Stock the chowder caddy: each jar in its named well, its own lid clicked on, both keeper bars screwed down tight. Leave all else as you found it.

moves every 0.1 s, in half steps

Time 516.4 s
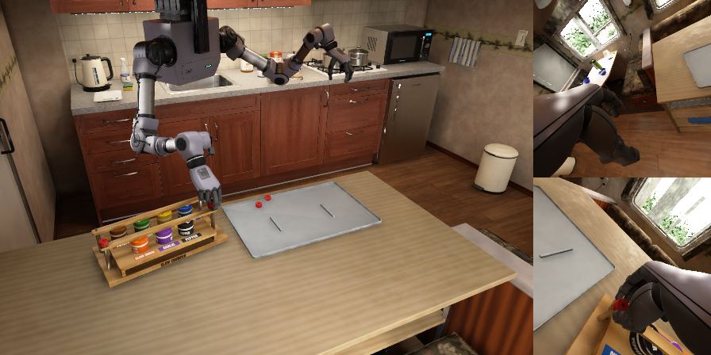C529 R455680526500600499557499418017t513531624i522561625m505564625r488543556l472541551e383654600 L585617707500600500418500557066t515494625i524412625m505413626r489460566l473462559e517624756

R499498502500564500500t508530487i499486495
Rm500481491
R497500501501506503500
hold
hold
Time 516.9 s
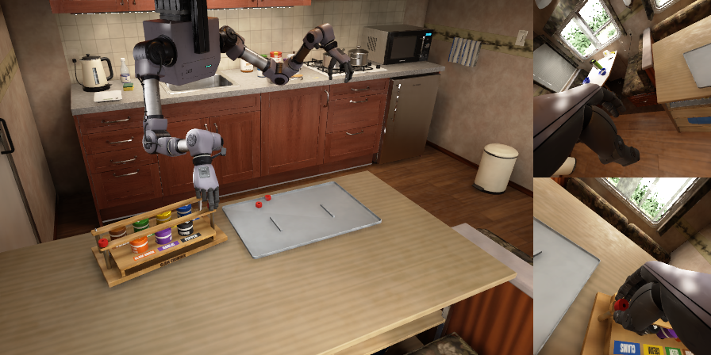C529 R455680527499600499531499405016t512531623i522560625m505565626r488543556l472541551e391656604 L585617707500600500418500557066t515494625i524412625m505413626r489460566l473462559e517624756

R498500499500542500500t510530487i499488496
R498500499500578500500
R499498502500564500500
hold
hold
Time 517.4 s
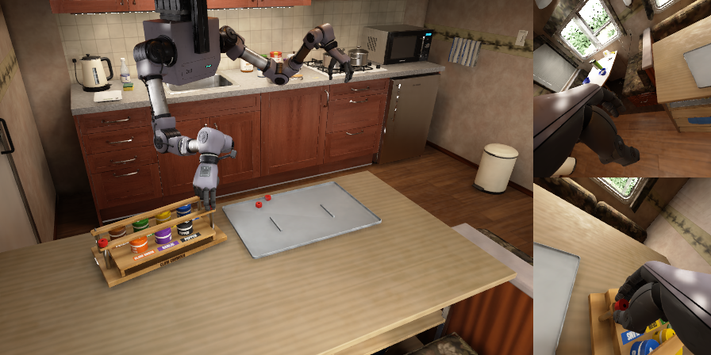C529 R455680527500600499495499400016t513531623i522559625m505565626r488543556l472541551e401656607 L585617707500600500418500557066t515494625i524412625m505413626r489460566l473462559e517624756

hold
Rt511530487i499489496
hold
R500500500502506501500
R500500500500522500500
R497500501500534500500t502526488i499489496m500476489
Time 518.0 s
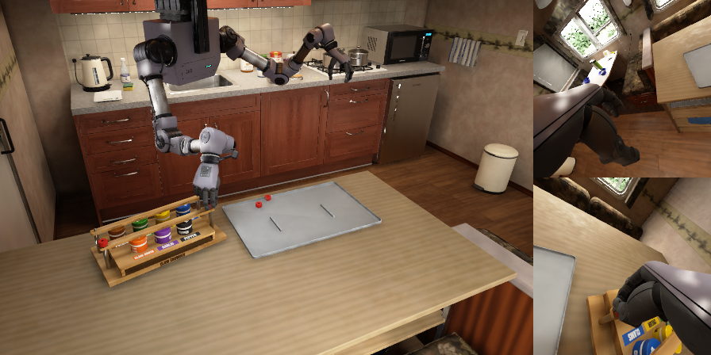C529 R455680526499600499489499401000t523547618i521554623m505561625r488543556l472541551e403656607 L585617707500600500418500557066t515494625i524412625m505413626r489460566l473462559e517624756

R498500504502526501500t496514494i499490496m500483493
R500500504502512501500i499488495m500485493
Rt497512495i499486495m500487494
Rt498511495
Rt498508497i499485495m500490496
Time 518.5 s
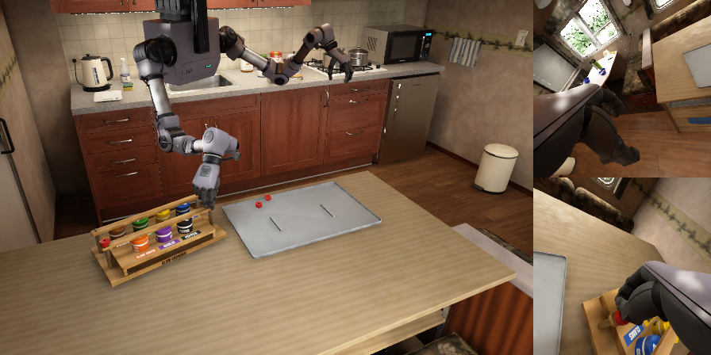C529 R454680526499600499476499403000t519551618i521558625m505552623r488543556l472541551e406655607 L585617707500600500418500557066t515494625i524412625m505413626r489460566l473462559e517624756

Rt498505498i499486495m500492497
Rt498503500i499488496m500494498
Rt496487506i500499500m500506503r500498507l501498506
Rm500507503
R500500500500500500500m500508502
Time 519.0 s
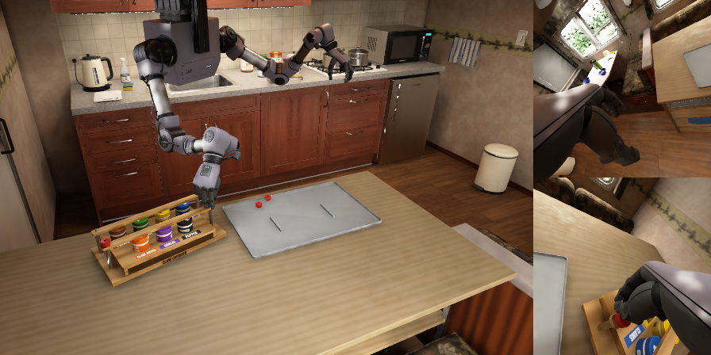C529 R455679526499600499476499403000t518545622i521557626m505555625r489541561l473539555e406655607 L585617707500600500418500557066t515494625i524412625m505413626r489460566l473462559e517624756

Rt497491503m500502501r500499505l500499504
Rt497491502m500499499r500499504l500499503
Rt497491502
Rt497491502
Rt496491502
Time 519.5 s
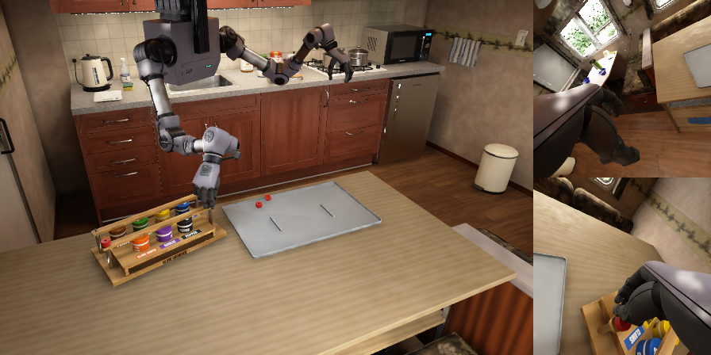C529 R454679526499600499476499403002t516539624i521556626m505557625r489540566l473538559e406655607 L585617707500600500418500557066t515494625i524412625m505413626r489460566l473462559e517624756

hold
hold
Rt497493501
hold
hold
hold
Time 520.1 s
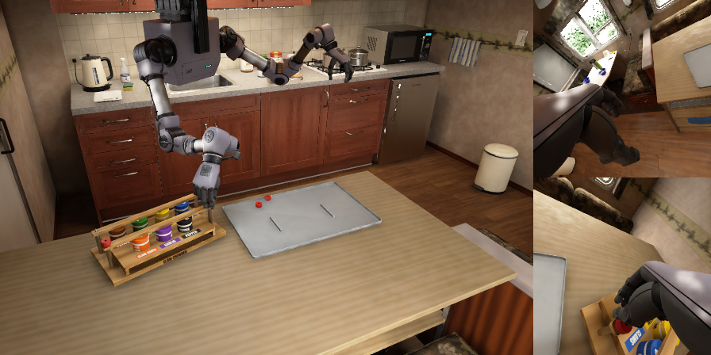C529 R454679526499600499476499403007t514535625i521556626m505557625r489540566l473538559e406655607 L585617707500600500418500557066t515494625i524412625m505413626r489460566l473462559e517624756

Rt498497501
Rt498498500
Rt499497500i500501500m500501500
R499500502
R499494502t499498500
R499488502t500498500i500501500
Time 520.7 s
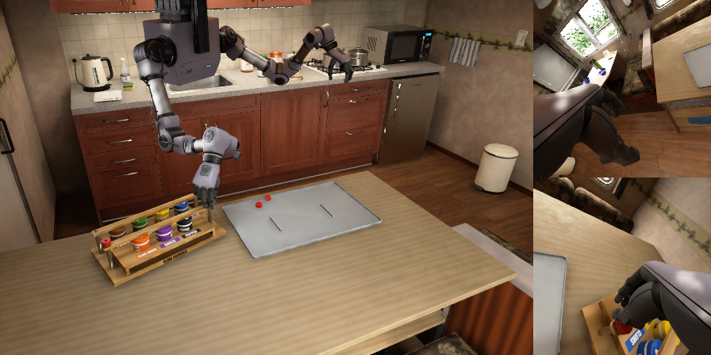C529 R454679526499600499476499403009t514533625i521557626m505557625r489540566l473538559e406655607 L585617707500600500418500557066t515494625i524412625m505413626r489460566l473462559e517624756

R500482500t500499500
R500478500
R502478501t500499500i500502500m500502500
R509478509t501497500i501505500m500506500
R516476518t501494500i501509500m500509500
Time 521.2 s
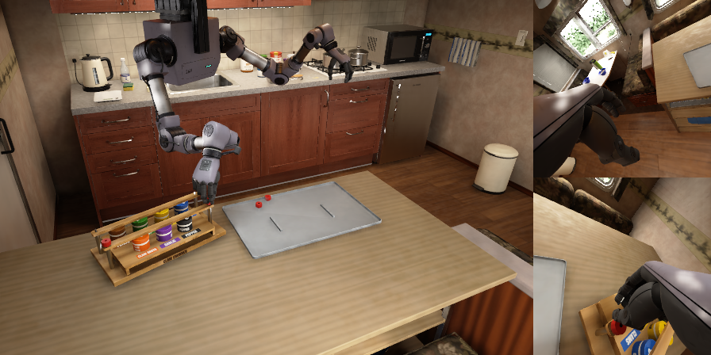C529 R455674527499600499476499403013t514532625i522559625m505559625r489540566l473538559e407654607 L585617707500600500418500557066t515494625i524412625m505413626r489460566l473462559e517624756

R520482523500490500500t501491500i501511500m500511500
R518490522500480500500t500492500i501509500m500509500
R518498524500470500500
R520500527500464500500
R522502528500460500500
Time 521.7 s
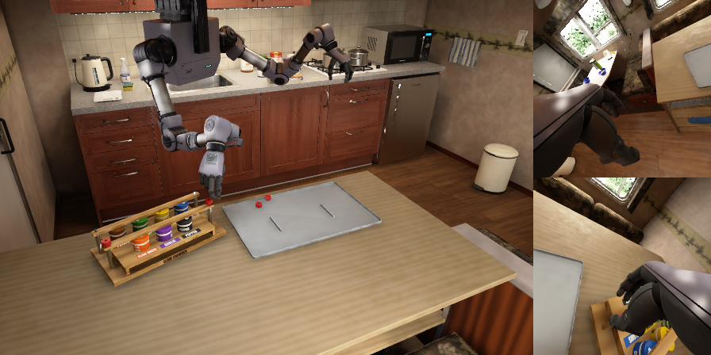C529 R459671532499600499491499400033t515523625i523571625m505571625r489540566l473538559e408656611 L585617707500600500418500557066t515494625i524412625m505413626r489460566l473462559e517624756

R522504528500458500500
R521504525500460500500
R522506528500460500500
R522504528501458498500
R522506528503458499500
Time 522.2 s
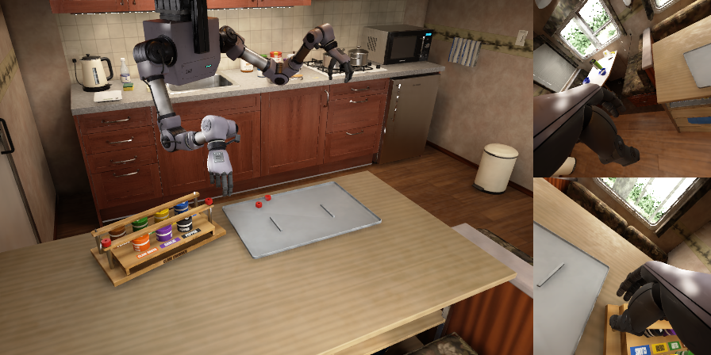C529 R465672539499600498528499404034t515522625i523571625m505571625r489540566l473538559e405658616 L585617707500600500418500557066t515494625i524412625m505413626r489460566l473462559e517624756

R523504526500460500500
R523506526500460500500
R520506527501462498500
R519506525501462498500
R517504521500470500500
